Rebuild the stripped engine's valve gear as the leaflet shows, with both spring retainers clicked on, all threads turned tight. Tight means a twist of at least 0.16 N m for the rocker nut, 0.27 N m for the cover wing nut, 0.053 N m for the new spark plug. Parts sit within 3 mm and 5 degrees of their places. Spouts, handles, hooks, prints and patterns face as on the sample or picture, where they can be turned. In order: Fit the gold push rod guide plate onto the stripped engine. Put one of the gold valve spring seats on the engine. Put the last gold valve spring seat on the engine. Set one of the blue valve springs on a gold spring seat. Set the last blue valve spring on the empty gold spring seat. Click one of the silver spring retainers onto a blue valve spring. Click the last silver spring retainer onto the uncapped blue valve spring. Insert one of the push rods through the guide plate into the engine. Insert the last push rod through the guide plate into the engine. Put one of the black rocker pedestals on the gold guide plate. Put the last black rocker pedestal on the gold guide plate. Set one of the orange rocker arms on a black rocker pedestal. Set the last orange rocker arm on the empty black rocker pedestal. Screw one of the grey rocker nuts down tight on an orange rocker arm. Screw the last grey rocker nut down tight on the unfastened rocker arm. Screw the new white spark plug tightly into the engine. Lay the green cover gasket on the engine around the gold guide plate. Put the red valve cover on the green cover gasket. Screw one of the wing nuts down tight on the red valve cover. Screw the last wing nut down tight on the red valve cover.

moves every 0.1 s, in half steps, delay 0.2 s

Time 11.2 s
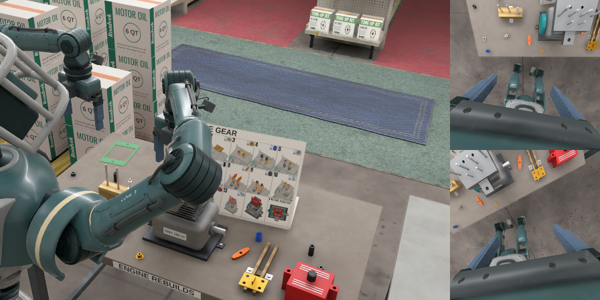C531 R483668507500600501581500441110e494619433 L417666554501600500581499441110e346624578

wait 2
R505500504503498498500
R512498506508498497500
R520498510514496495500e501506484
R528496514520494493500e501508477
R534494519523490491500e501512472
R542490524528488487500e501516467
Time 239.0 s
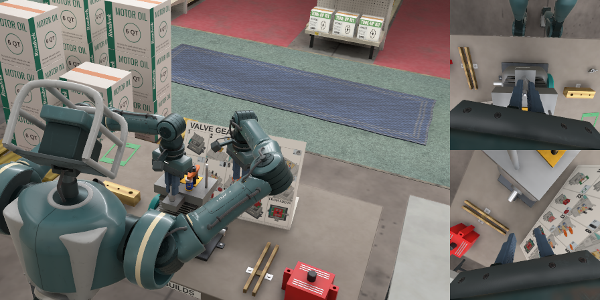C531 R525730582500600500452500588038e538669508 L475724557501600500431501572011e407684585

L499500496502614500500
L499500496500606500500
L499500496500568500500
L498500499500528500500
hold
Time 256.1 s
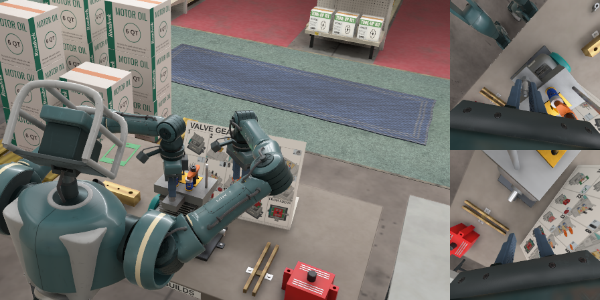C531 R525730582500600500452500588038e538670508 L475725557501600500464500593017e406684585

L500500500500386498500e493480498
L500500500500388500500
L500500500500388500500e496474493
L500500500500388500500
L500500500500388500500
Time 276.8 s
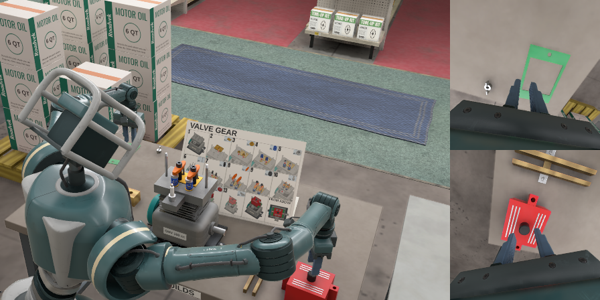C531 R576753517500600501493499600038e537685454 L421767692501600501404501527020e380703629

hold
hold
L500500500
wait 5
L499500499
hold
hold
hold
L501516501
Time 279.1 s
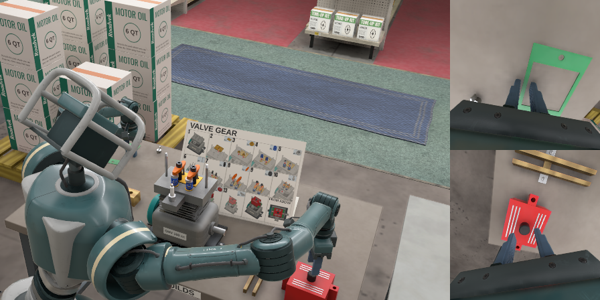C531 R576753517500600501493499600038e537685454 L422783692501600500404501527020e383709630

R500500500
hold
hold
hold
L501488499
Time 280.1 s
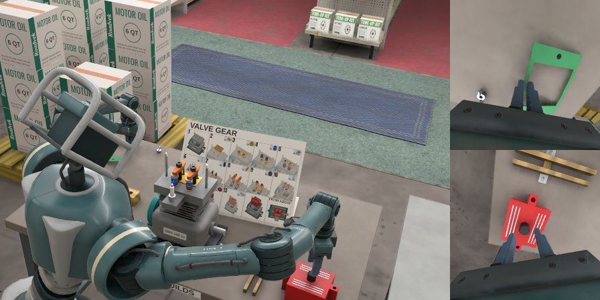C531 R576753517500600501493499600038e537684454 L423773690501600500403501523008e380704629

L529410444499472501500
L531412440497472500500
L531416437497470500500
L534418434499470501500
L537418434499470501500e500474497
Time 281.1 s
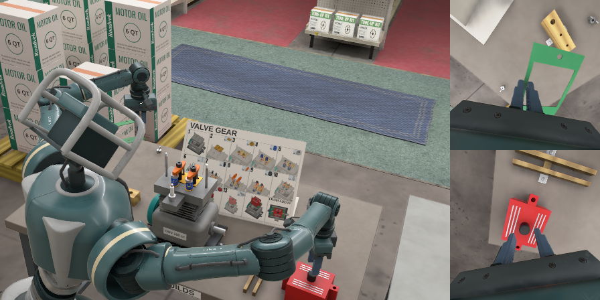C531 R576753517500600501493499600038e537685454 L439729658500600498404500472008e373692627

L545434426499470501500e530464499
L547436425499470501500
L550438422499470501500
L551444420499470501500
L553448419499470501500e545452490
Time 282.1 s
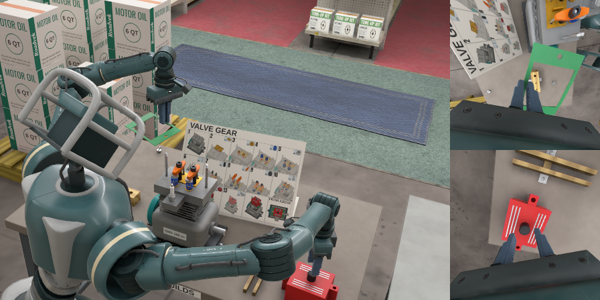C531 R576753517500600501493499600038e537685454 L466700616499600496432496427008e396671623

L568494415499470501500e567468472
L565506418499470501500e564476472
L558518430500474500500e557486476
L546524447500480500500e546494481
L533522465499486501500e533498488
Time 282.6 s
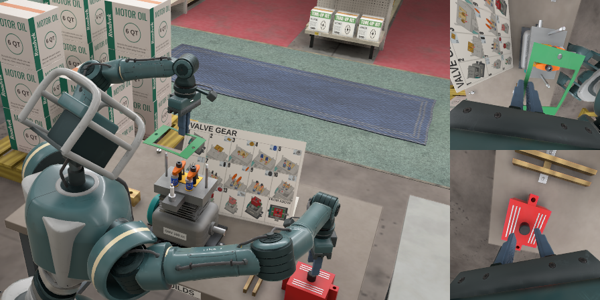C531 R576753517500600501493499600038e537685454 L483699595498600495454495412008e413663616

L520516481497490500500
L510512490499494499500
L503508494
hold
hold
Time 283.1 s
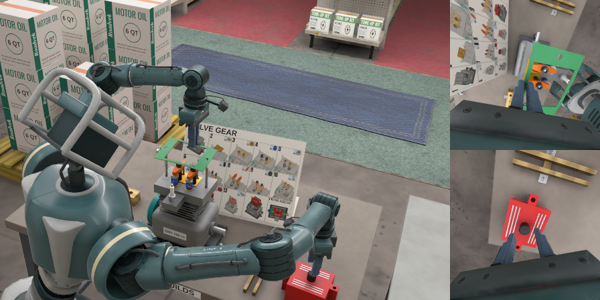C531 R576753517500600501493499600038e537685454 L488703589499600494461494408008e418663614

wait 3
R500512500 L501510501499500501500
R500524497 L501520501497500503500
R500536497 L501524501
R501538499 L500524500499500501500
R500536500 L497534500
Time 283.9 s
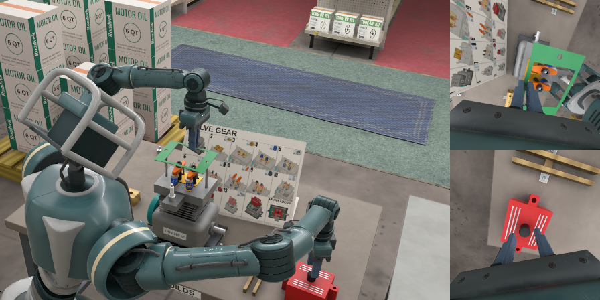C531 R576758516500600501493499600038e538686454 L488707589497600493461492408008e419665615

R500526500 L499548501
R500514500501500499500 L500554500e498516510
L501556499e500516508
R500500500 L500554500e500518508
L500554500
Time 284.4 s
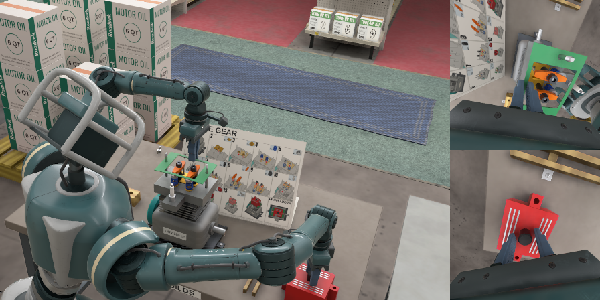C531 R577763516500600501493499600038e538689454 L488718589497600492461492408008e419669617

L500542500
L501526501
L500512500
hold
hold
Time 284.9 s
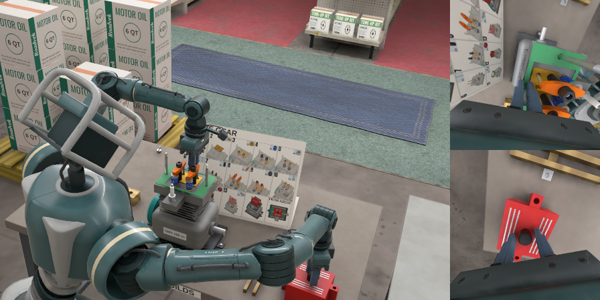C531 R576763516500600501493499600038e538689454 L488728589497600492461492408008e419673619

hold
R500500500500500500462 L500498500500500500510
L500498500500500500506
hold
hold
hold
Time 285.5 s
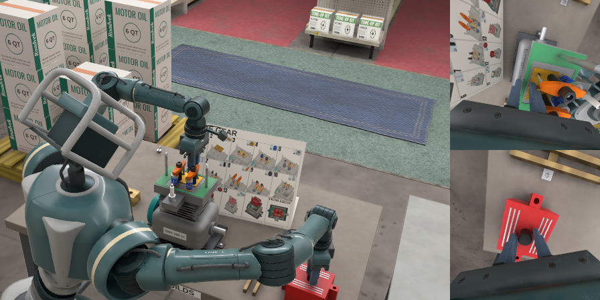C531 R576763516500600501493499600026e538689454 L488728589497600492461492408014e419673619

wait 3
R500486500 L500486500
R499468501 L500468500
R491434508 L500446500500498500500
R481406518500498500500 L497434503500496500500e496470487
R471390525 L490434515503488500500
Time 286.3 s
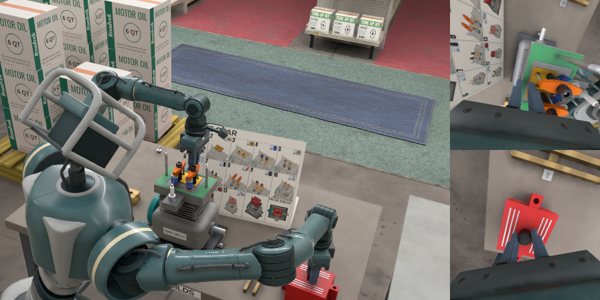C531 R576760516500600501493499600026e538687454 L488723589497600492461492408014e419671618

R464390529 L481442529506478500500
R457394533e484450512 L472454552506470500500
R453400537499498499500e483450519 L463466569506468500517
R450404540e483454522 L456482584506464500500
R445406541501498499500e483456525 L453496592506462500500
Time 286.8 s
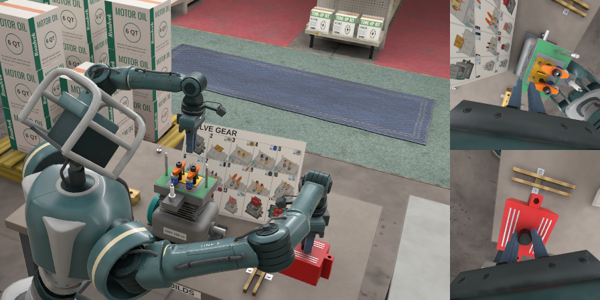C531 R567734523500600501492499600026e534675457 L484708597498600495478495403014e411665618

R443410544e480458528 L454508597507462499500
R440412544500498500500e477458533 L457518597508462500500
R438416545e475460538 L458526595508460500500
R437418547e474460539 L460532594507460499500
R431422549e471460542 L461538593507462496500
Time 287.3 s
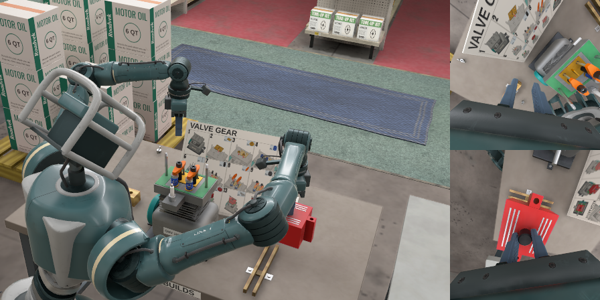C531 R553711535500600500490500600026e529664465 L473709621499600500512500401031e398669622

R427424551500498500500e467462546 L463544591507462496500
R424430551e465466547 L464548590506462497500
R424436551e462468550 L466548588506462497500
R420440552e458470551 L467552587507462496500
R417446555e455472554 L467556587509462495500
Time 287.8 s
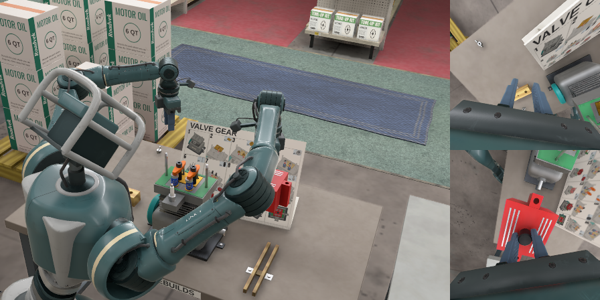C531 R534693548500600500489500599026e520655477 L463720646501600505546504411031e390676625

R413452556501498499500e454476556 L470560587509462495500
R410460556e451480556 L470562584506462494500
R408470555e448484555 L473566581506462494500
R406480555e446488557 L473568581507460493500
R404492553e448494556 L476572579507462493500
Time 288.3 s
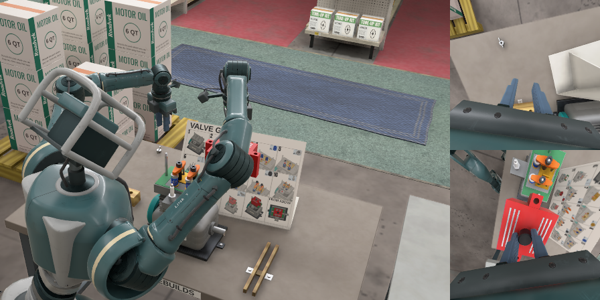C531 R511681562500600500489500599026e508649492 L455736669502599511574506433031e388684628

R407502550500498500500e449498551 L477574577506462492500
R420512544e458502543 L482578573506462492500
R436516534e468504533 L483580569506462492500
R456516520e480504519 L488578556506466492500
R471510511e488504511 L492570544504472493500
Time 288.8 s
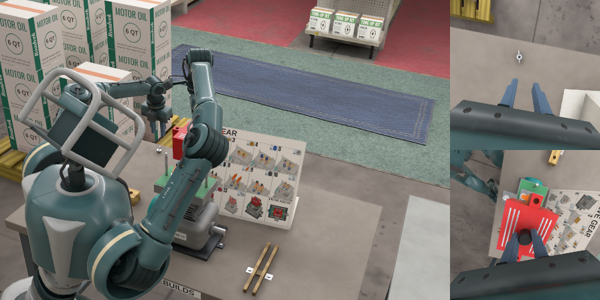C531 R488683575501600500488500599026e496649504 L449756689503599517593503463031e393692630

R486504505e493502504 L497552528504480496500
R494500503e496500501 L500536517504486496500
Re499498499 L501520507503492497500
L503510503501496499500
hold
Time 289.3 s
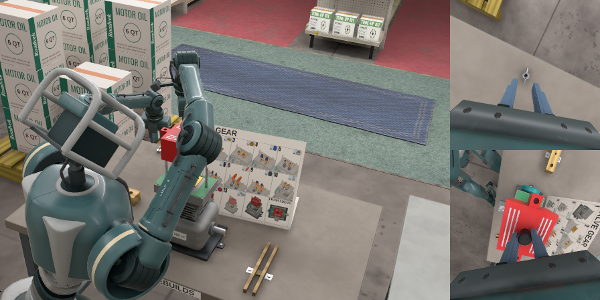C531 R483686578500600500488500599026e495649506 L447771698504598521599499483031e399700630

L500502500
R499494499
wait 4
R499494499
hold
hold
R499506499 L500508500
R500514497501500501500 L501520504
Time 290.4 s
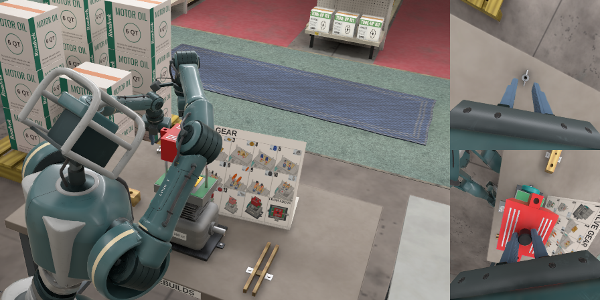C531 R483685578500600500488500599026e495649506 L448772698504598521599499484031e399700630

R500518497 L503534506500502500500
R500518500 L504538507
R499530499 L503534506
R500540500 L500524506
R500548500 L500512503
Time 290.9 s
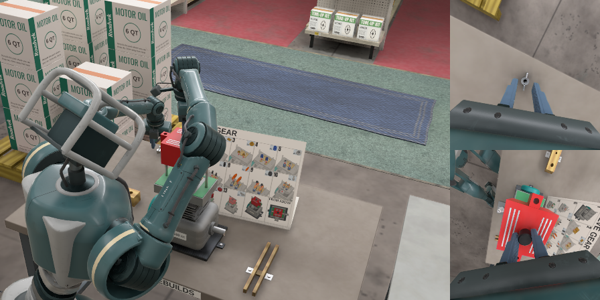C531 R483691578500600501488499599026e498650505 L448778700504598521599499483031e403705630

R499550499
R500550497
R500546497
R499534499
R499520499
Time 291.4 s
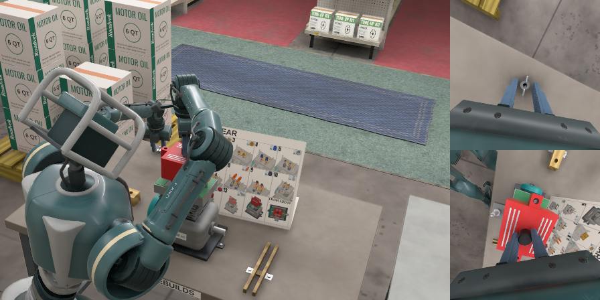C531 R483705578500600501488499599026e502653505 L448781700505598521599499483031e404707630

hold
R500498500
hold
hold
R499502499501500499510 L500500500499500499470
R499502499501500499509
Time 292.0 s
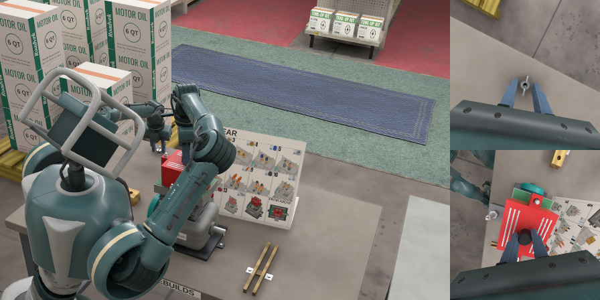C531 R483709578500600501488499599026e503654505 L448781700505598521599499483031e404707629

hold
hold
hold
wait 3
R500486500 L501484499
R503470500 L500466494500498500500
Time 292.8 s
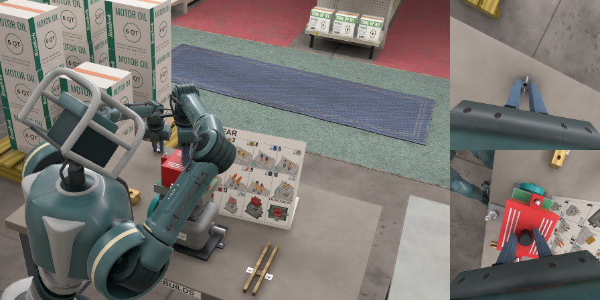C531 R483709578500600501488499599035e503654505 L448781700505598521599498483017e404707629

R507458499500498500500 L502442479500494500500
R517458495 L507426458499492501500
R541464488500496500500 L513414441499490501500
R567472477500496500525 L517412431499488501500
R588484468500494500500e535500461 L517414425499488501500
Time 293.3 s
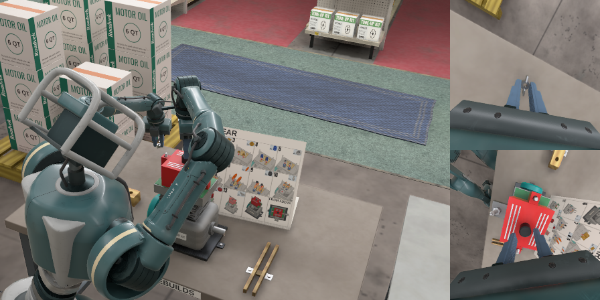C531 R485701577500600501487499599035e503652503 L449768694504598521599499487017e395696630

R600494460500494500500 L520416423497486500500
R604502455500494500500 L523418420497486500500
R604508455499494499500 L526420417499486501500
R604514455499492499500 L526424414499486501500
R603516454500492500500 L526426414497486500500e502464490
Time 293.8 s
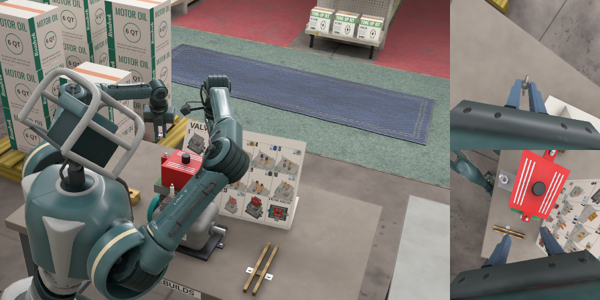C531 R510698567500600501482499598060e514654492 L454746674501598520600499499017e387686628

R603520451499494501500 L529428411497486500500e509460489
R601522453499494499500 L532430412499484501500e517462489
R600522454499494499500 L533434410500484500500e524460488
R600524454500494500500 L534436409500484500500
R596526455500494500500 L536438407499484501500
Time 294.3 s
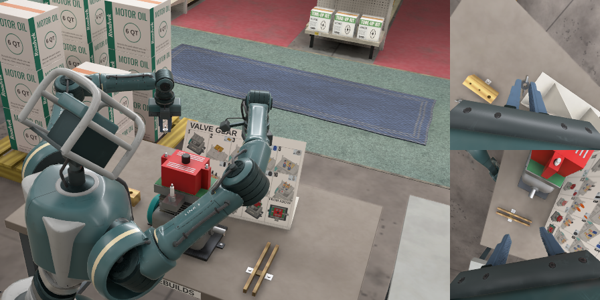C531 R536703555500600501475499597060e524661481 L461727651498598520599499512017e389677625

R587526458 L536440407497484500500
R566522467499496499500 L537444406499484499500
R541514480 L539446405500484500500e549454473
R519506490 L542450405500484500500e554452467
L543454403500482500500e557454462
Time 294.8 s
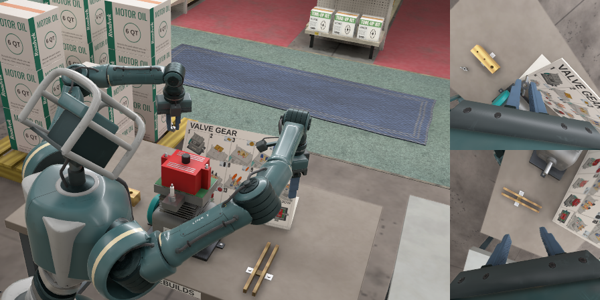C531 R558709545500600500471500596060e529667477 L471711627496598519596499527017e400666620

L544458402500482500500e560460459
L547462402500482500500e565462455
L549468401500482500500e568466449
L552474401500482500500e569470445
L553482399500482500500e571476441
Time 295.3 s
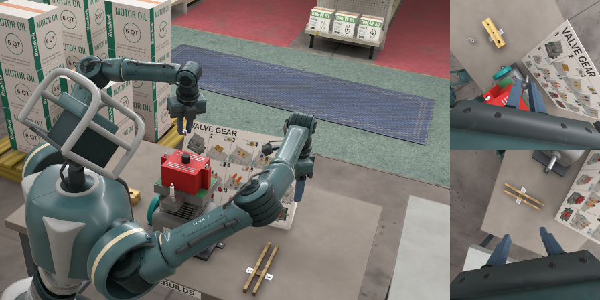C531 R559710544500600500471500596060e529667477 L482700601492598518591499542017e416655609

L554492401500482500500e571484438
L550508413500482500500e565494443
L542520429500484500500e555500453
L528528454500490500500
L515528475500494500500
